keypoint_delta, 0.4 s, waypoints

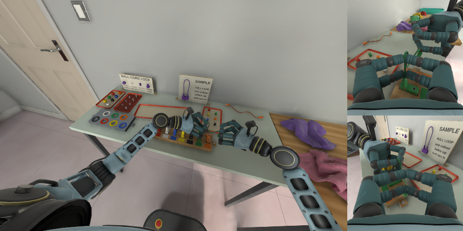R 198 401 320, -66 24 71, 73 0 68, 0, tips 19 -3 109, 19 6 111, -19 5 110, -19 -6 110. L 156 417 346, 97 24 8, 8 0 -100, 0, tips 19 5 109, 19 -8 109, -19 -8 110, -19 8 110. Base. Camera 513, 0 71 70, 100 0 0

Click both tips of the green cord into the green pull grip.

R500500500t500514486i500478477m500480479r500520478 L510506502501501495501501504t500493495i500511492m500512490r500488490 B500500500
